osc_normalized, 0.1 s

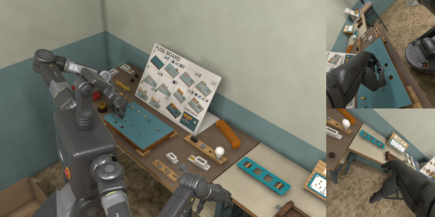R 360 -408 173, 0 0 -100, 100 1 0, 96, tips 15 -12 123, 21 106 124, 4 106 125, -13 107 122, -28 104 102. L 277 338 87, 1 -1 -100, -31 95 -1, 10, tips 18 -30 106, 18 -65 108, 6 -44 63, -10 -43 56, -22 -42 51. Base. Camera -189 -1042 1272, 37 69 -62, 89 -46 1

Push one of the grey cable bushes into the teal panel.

[0.002, 0.001, -0.001, 0.000, 0.000, 0.000, -1.00, 0.000, 0.000, 0.000, 0.000, 0.000, 0.000, 0.000, 0.000, 0.000, 0.000, 0.000, 0.000, 0.000, 0.000, 0.000, -0.013, 0.023, -0.056, 0.001, 0.006, -0.024, 1.00, 0.000, 0.000, 0.000, 0.000, 0.000, 0.000, 0.000, 0.000, 0.000, 0.000, 0.000, 0.000, 0.000, 0.000, 0.000, 0.000, 0.000, 0.000]
